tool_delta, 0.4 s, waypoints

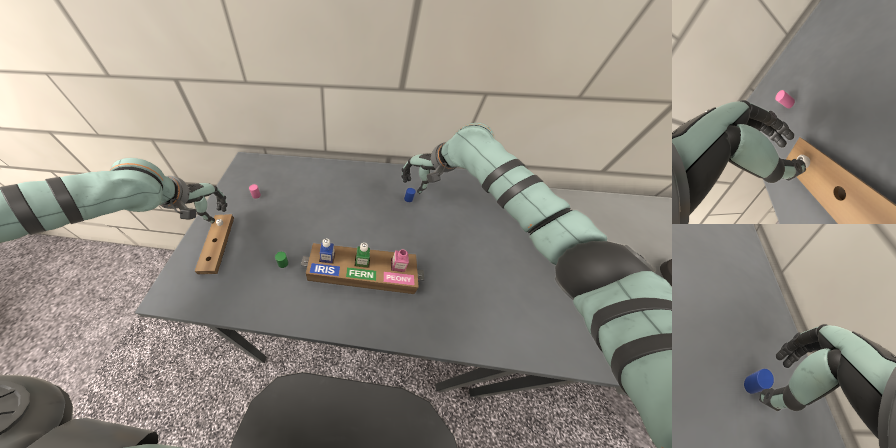R 207 465 506, 0 100 0, -47 -1 88, 39, tips 12 13 104, 20 65 105, 6 65 105. L -307 461 403, 1 100 0, -29 0 -96, 27, tips 13 -20 105, 20 -59 105, 5 -60 105. Base. Head 8 45. Camera 525, -1 78 62, 100 1 0

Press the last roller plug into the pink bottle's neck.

R499499500t500500500i500500500m500500500 L489499506500499497499t500500500i500500500m500500500 B500500500
